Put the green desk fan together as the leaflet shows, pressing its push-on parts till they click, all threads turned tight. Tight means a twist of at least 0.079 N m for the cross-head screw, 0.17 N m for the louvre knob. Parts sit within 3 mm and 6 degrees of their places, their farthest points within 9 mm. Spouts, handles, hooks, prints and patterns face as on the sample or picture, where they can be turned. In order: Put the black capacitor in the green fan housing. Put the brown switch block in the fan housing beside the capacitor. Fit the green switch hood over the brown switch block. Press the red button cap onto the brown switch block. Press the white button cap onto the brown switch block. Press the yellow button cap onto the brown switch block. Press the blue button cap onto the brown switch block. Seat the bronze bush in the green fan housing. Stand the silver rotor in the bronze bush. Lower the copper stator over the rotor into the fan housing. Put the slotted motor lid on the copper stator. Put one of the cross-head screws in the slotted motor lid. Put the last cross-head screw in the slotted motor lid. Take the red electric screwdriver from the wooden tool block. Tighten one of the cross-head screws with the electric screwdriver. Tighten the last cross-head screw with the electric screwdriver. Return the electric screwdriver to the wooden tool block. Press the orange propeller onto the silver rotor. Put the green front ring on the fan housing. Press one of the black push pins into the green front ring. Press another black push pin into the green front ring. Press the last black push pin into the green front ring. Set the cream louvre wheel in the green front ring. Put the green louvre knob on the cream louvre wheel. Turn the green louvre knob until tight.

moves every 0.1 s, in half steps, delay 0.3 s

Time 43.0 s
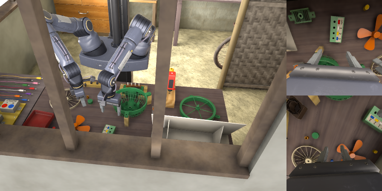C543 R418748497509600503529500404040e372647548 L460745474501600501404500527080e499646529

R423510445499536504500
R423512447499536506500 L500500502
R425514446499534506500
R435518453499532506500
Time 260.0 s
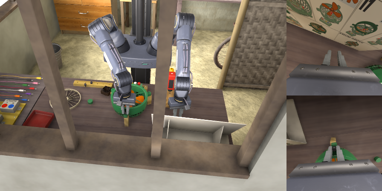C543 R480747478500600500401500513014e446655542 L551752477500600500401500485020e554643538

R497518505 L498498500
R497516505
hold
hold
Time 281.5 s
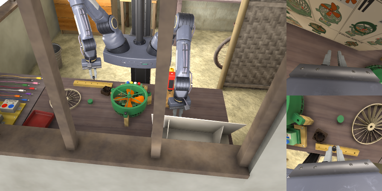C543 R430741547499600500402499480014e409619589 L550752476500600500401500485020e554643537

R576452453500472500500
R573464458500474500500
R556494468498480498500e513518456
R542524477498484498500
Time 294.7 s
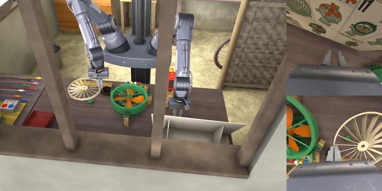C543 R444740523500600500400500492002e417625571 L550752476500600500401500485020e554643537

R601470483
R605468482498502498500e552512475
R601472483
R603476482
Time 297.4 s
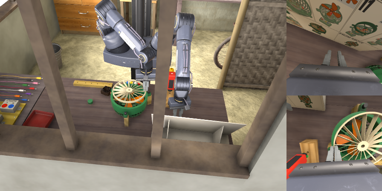C543 R507734511500600500400500495002e455635554 L550752476500600500401500485020e554643538

R498506498
R498508502500504500500
R498510502
R498510500
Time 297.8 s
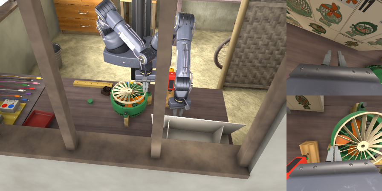C543 R507735510500600500400500500002e455636554 L550752476500600500401500485020e554643538

R498508500
R498510502
R498510502
R498510502
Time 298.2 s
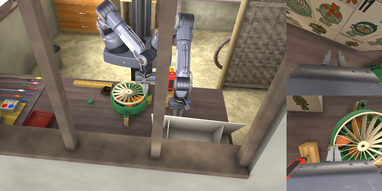C543 R507737510500600500400500502002e456637553 L550752476500600500401500485020e554643538

R498508502
R498508502
R498508502
R498508502
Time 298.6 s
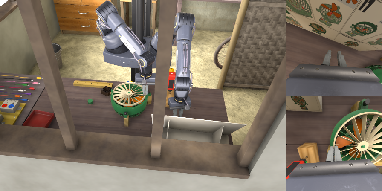C543 R507740510500600500400500502002e457638552 L550752476500600500401500485020e554643538

R498504502
hold
hold
R498500502500500500510
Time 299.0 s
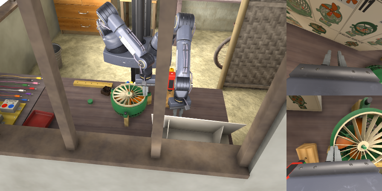C543 R507742510500600500400500502002e457639552 L550752476500600500401500485020e554643538

R498500502500500500507
hold
hold
hold
hold
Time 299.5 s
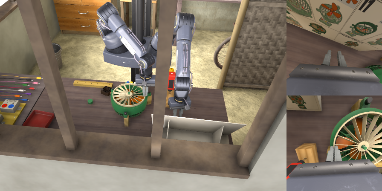C543 R507742510499600500400499502002e457639552 L550752476500600500401500485020e554643538

R498494502
R498486502
R498474502
R498462502
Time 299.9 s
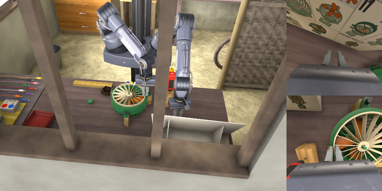C543 R507742510500600500400500502009e457639552 L550752476500600500401500485020e554643538

R491454504500496500500
R477452507500492500500e468480511
R451460510500484500540
R419476513500474500540
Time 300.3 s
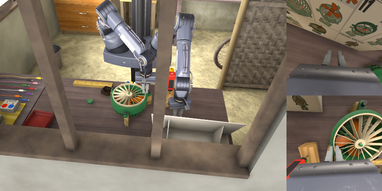C543 R506736510500600500400500501009e456637553 L550752476500600500401500485020e554643538

R399490517500466500540
R394500519500464500540
R394508519500464500530
R394512519500464500500
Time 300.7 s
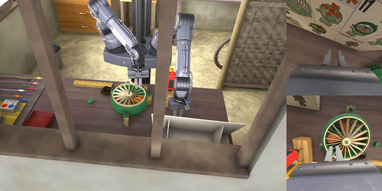C543 R494729512500600500401500486017e446631557 L550752476500600500401500485020e554643537

R394514519500464500500
R394516519500464500500
R395518518500464500500
R395520518500464502500
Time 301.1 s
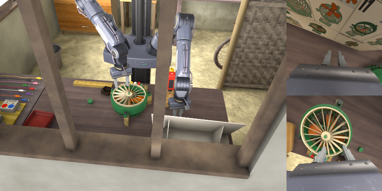C543 R470731515500600500409500459054e429628563 L550752476500600500401500485020e554643537

R397524518500464502500e439512523
R397530518500464500500
R403540516500468500500
R409552515500470502500
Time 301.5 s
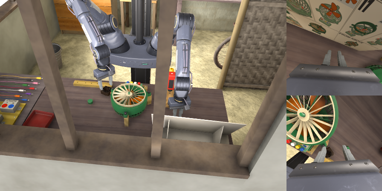C543 R447736519500600500423500436054e415627569 L550752476500600500401500485020e554643537

R429564513500474502500
R455574508500484500500
R475568505500492500500
R491548504498496500500
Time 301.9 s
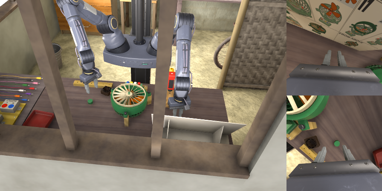C543 R427746522500600500441500420054e403632573 L550752476500600500401500485020e554643537

R498526502
hold
hold
hold
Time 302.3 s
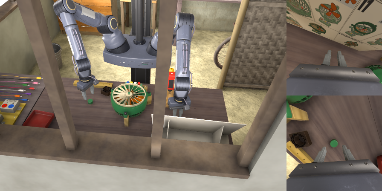C543 R422759523500600500446500416054e399639568 L550752476500600500401500485020e554643537

hold
hold
R502498502
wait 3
R502510502
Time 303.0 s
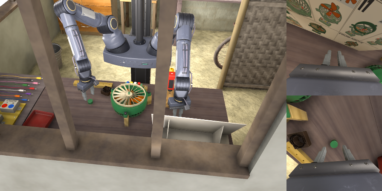C543 R422759523500600500446500416054e400640568 L550752476500600500401500485020e554643537

R502524502
R500536502
R500542502
R500538502
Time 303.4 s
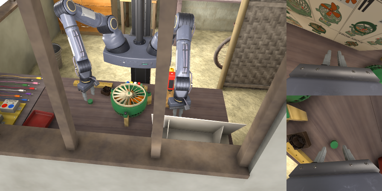C543 R422762523500600500446500416054e400641566 L550752476500600500401500485020e554643537

R500528502
R500514500500500500500
R500504502
hold
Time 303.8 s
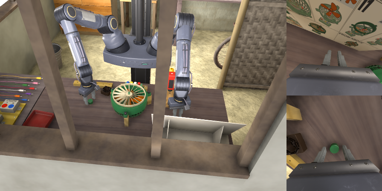C543 R422769523500600500446500416054e400645562 L550752476500600500401500485020e554643537

R500498502500500500471
R500498502
hold
hold
hold
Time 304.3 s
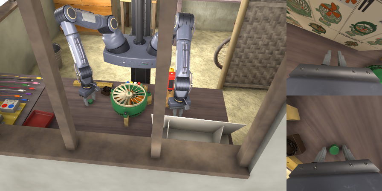C543 R422771523500600500446500416054e400647561 L550752476500600500401500485020e554643537

hold
hold
R500498502500500500492
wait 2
R500492502
R500484502
R500472502
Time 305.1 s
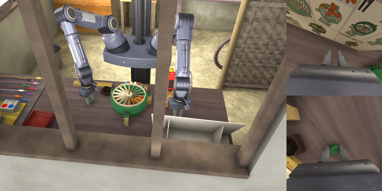C543 R423771523500600500446500416031e400647561 L550752476500600500401500485020e554643537

R502462500
R508446498500498500500e495474526
R516434499500494500500
R538424494500488500500
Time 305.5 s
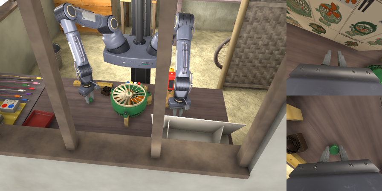C543 R422766523500600500446500416031e400645563 L550752476500600500401500485020e554643537

R563424489500480500500
R579432485500474500500
R585438484500472500500
R586440482500472500500
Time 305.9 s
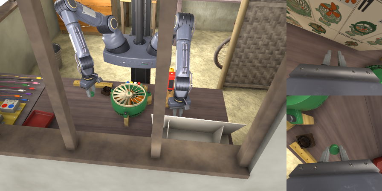C543 R428752521500600500452500412031e401637569 L550751476500600500401500485020e554643537

R588440481500470500500
R588442483500470500500
R590440483500470500500
R588442483500472500500
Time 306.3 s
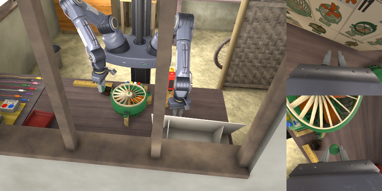C543 R447738517500600500471500404031e408632568 L550752476500600500401500485020e554643537

R588442483500472500500e537506474
R585446484500472500500
R576460484500474500500
R563490487500478498500
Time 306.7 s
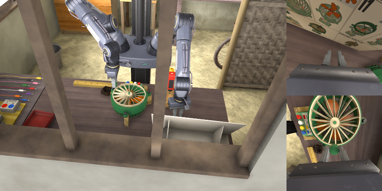C543 R466726513500600500493500400031e417631564 L550752476500600500401500485020e554643537

R545520492500484498500
R526550497
R510568500498496500500
R502558502
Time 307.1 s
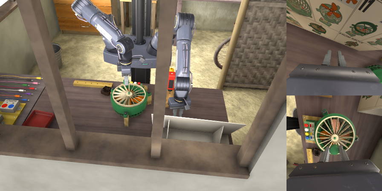C543 R482720510500600500511500401031e425633559 L550752476500600500401500485020e554643537

R498536502
R498516502
hold
hold
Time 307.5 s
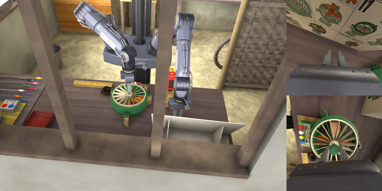C543 R484732509500600500514500401031e429639553 L550752476500600500401500485020e554643537

hold
hold
R498498502
R497498503
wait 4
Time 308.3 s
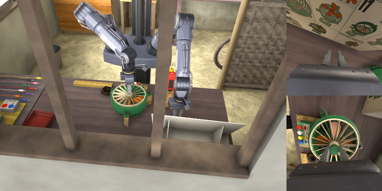C543 R484734509500600500514500401031e429639553 L550752476500600500401500485020e554643537

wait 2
R500500502
R500504502
R500508502
R500508502
R500508502
R498508502
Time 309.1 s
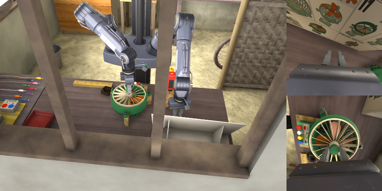C543 R484734509500600500514500401031e429639552 L550752476500600500401500485020e554643537

R498510502
R498510502
R498498502
hold
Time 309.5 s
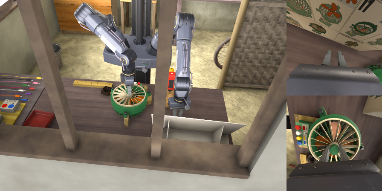C543 R484736509500600500514500401031e429640552 L550752476500600500401500485020e554643537

hold
hold
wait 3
R500500502
R500500502500506500500
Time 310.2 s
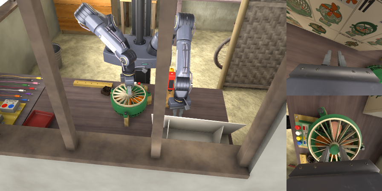C543 R484737509500600500514500401031e429641552 L550752476500600500401500485020e554643537

R500500502500532500500
R500500502500562500500
R500500502500588500500
R498500502500602500500
R498500502500606500500
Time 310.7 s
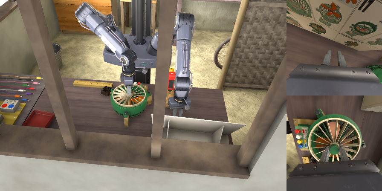C543 R484737509500600500497500400031e430640552 L550752476500600500401500485020e554643537

R498500502500610500500
R498500502500610500500e524486507
R500500502500608500500
R500500502500612500500
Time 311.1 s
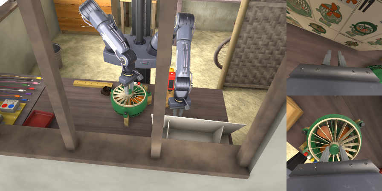C543 R484737509500600500429500430031e435636554 L550752476500600500401500485020e554643537

R501500504498608500500
R501500504498608500500
R500500502500610500500
R500500502500610500500
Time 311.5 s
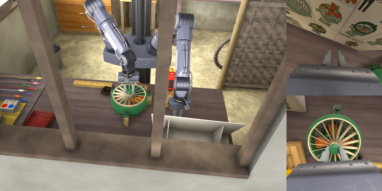C543 R484737509500600500400500504031e441632556 L550752476500600500401500485020e554643537

R500500502500610500500e531494510
R500500502500610500500
R500500502500608500500
R500500502500610500500
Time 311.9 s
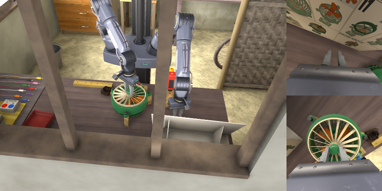C543 R484737509500600500435500576031e449629560 L550752476500600500401500485020e554643537

R500500502500606500500
R500500502500582500500
R500500502500554500510
R500500502500526500500
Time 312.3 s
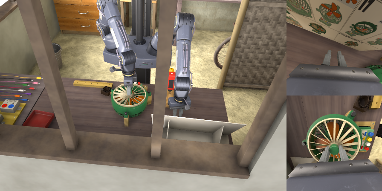C543 R484737509500600500512500599031e457627562 L550752476500600500401500485020e554643537

R500500502500508500500
hold
hold
hold
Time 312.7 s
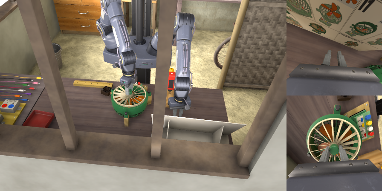C543 R484737509500600500545500589031e462627564 L550752476500600500401500485020e554643537

R497498503500494500500
R497498503500470500500
R498500502500442500500
R498500502500416500500e464506485
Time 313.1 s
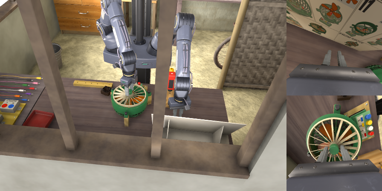C543 R484737509500600500544500590041e462627564 L550752476500600500401500485020e554643537

R498498502500404500500
R498498500500400498500
R498498502500398498500
R498498502500396500500
